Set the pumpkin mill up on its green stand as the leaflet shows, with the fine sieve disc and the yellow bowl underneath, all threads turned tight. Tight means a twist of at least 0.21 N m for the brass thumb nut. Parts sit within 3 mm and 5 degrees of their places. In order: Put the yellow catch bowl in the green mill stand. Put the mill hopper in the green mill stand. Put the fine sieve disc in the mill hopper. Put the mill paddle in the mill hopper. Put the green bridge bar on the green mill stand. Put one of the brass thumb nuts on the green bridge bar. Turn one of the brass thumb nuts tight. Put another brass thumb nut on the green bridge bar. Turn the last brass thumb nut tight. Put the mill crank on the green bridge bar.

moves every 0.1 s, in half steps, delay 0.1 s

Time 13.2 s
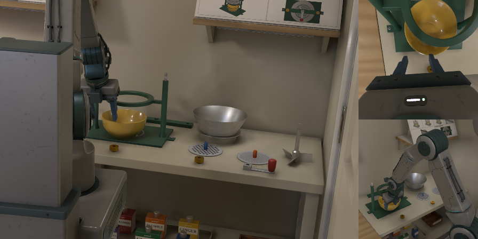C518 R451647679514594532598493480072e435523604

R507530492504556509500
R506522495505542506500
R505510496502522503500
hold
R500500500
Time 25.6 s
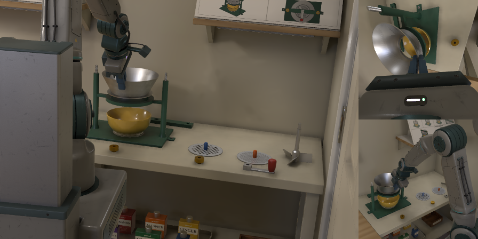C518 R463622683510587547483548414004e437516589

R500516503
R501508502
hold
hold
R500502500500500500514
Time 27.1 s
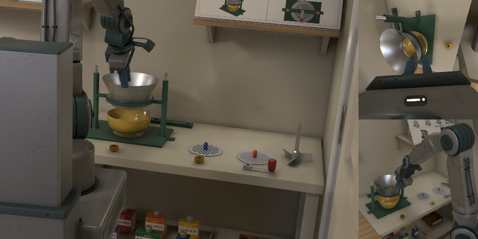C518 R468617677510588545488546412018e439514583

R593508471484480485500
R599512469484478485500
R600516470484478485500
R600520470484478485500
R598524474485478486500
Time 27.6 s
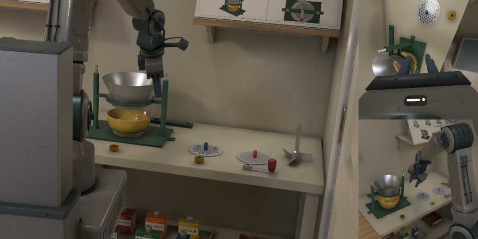C518 R493620669515593534511533406038e446515587

R599528476488478487500
R598534477489476486500
R596540481492476486500
R594542485492478486500
R594544489492478486500
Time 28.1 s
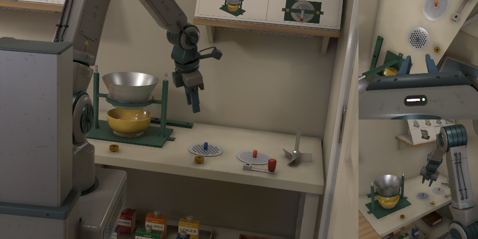C518 R520629663520594528535520408038e457520596

R594542492493476488500
R597540492492476489500
R596538495490476490500
R593536501490478490500
R590532500490480490500
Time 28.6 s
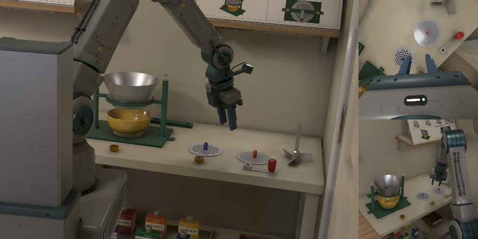C518 R546640661523594525556508418038e475529604

R574528499491482492500
R553520500495486494500
R532510499498492497500
R513502500
R501500502
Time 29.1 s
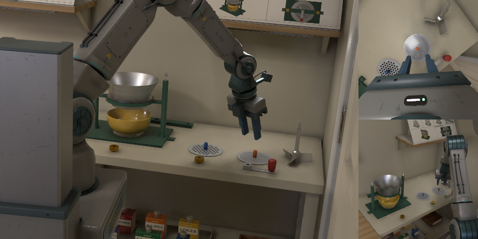C518 R561646661525594522566500425038e487538608

hold
hold
hold
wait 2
R506520505500500500492
R512544513
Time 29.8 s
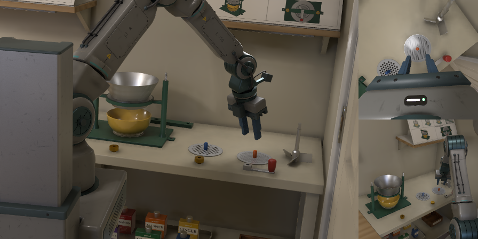C518 R561646661525594523566500425035e487539608

R516560518
R518560517500500497500
R515552514
R511540512
R506522508
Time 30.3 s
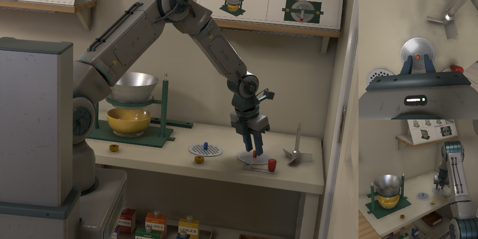C518 R565661665526594522566499425030e494548614

hold
hold
R499500498500500500470
hold
hold
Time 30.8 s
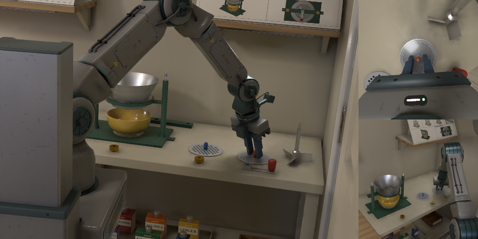C518 R566663666526594523566500425012e495551615

R500500500
R500498500
R500486500
R500472500
R500460500
R500454500e480480497
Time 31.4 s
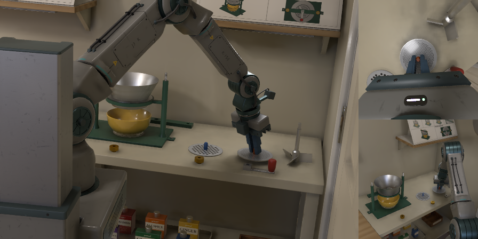C518 R566659666526594523566500425011e494549614

R500462500
R498474501
R500486500
hold
hold
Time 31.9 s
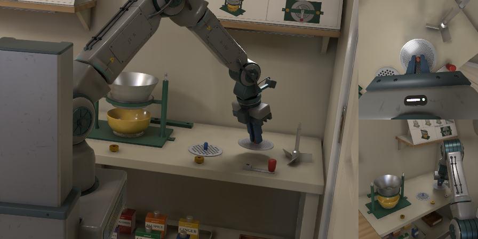C518 R566652666526594523566499425011e490545613

hold
R485484506500498500500
R467466512500494500500
R447448520500488500500
R435438524500484500500
R429430526500484500500
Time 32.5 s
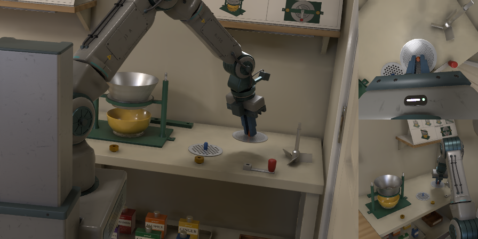C518 R559645668525594524570500428011e486540612

R426428528500484500500
R426428528502484499500
R426430528502484499500
R424432529500482500500
R422436529499482498500
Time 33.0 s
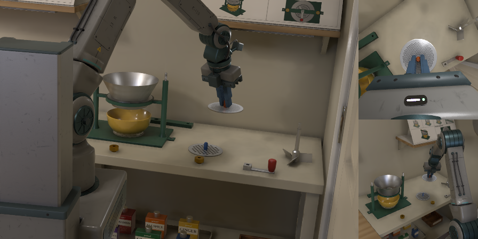C518 R540626676523593528580499440011e471528605

R417440530500484500500
R413444530500484500500
R411452532500482500500
R410456533501482502500
R407462532501482502500
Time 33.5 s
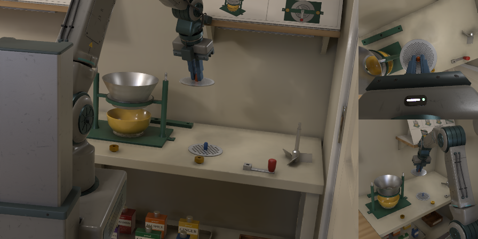C518 R517610684518593532588498453011e459521599

R404468532500482500500
R401480534500482500500
R402490536501482502500
R405508536498482501500
R408526534498484501500
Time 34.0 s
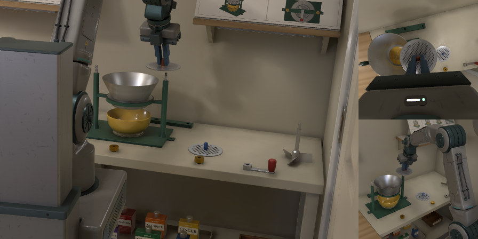C518 R490603693512593535595499469011e452519596

R420550533498486501500
R430566530498486501500
R444570525498488501500
R458566517498492501500
R476554508
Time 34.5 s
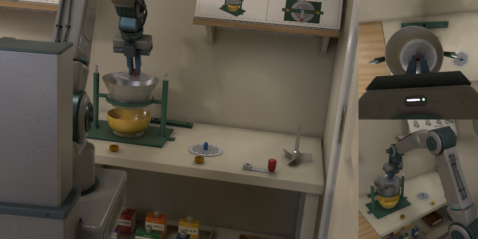C518 R470617702507594534598499482011e447523605

R494540502
R500520500500500500500
R502508499
hold
hold
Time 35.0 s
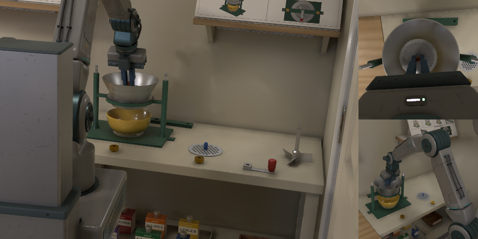C518 R467626703506594533599499484011e447526609

hold
hold
R500498500
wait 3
R503514498502500499500
R506528495504500499500
R506534495
